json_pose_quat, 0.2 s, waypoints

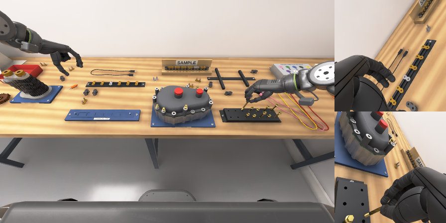R 472 -343 971, 7 10 -99, 58 80 12, 0, tips 13 35 104, 20 46 104, 5 49 105, -8 34 51, -18 33 46. L 543 361 1072, 0 -1 -100, -92 39 0, 46, tips 13 -10 104, 20 -69 105, 5 -68 105, -8 -34 55, -18 -33 50. Base. Head 0 53. Camera 127 0 1350, 60 0 -80, 0 -100 0
{"right": {"position": [0.472, -0.343, 0.971], "rotation": [0.020, 0.309, 0.949, 0.057], "gripper": 0.000, "thumb": [0.013, 0.035, 0.104], "index": [0.020, 0.046, 0.104], "middle": [0.005, 0.049, 0.105], "ring": [-0.008, 0.034, 0.051], "little": [-0.018, 0.033, 0.046]}, "left": {"position": [0.543, 0.361, 1.072], "rotation": [0.002, 0.553, -0.833, 0.002], "gripper": 0.046, "thumb": [0.013, -0.010, 0.104], "index": [0.020, -0.069, 0.105], "middle": [0.005, -0.068, 0.105], "ring": [-0.008, -0.034, 0.055], "little": [-0.018, -0.033, 0.050]}, "base": [0.000, 0.000, 0.000], "head": [0.002, 0.921]}

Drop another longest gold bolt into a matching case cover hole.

{"right": {"position": [0.480, -0.317, 1.009], "rotation": [0.019, 0.309, 0.949, 0.057], "thumb": [0.014, 0.045, 0.100], "index": [0.019, 0.042, 0.103], "middle": [0.005, 0.043, 0.102], "ring": [-0.008, 0.034, 0.049], "little": [-0.018, 0.034, 0.044]}, "left": {"position": [0.543, 0.361, 1.071], "thumb": [0.012, -0.010, 0.104], "middle": [0.005, -0.069, 0.105], "ring": [-0.008, -0.033, 0.055], "little": [-0.018, -0.032, 0.050]}}
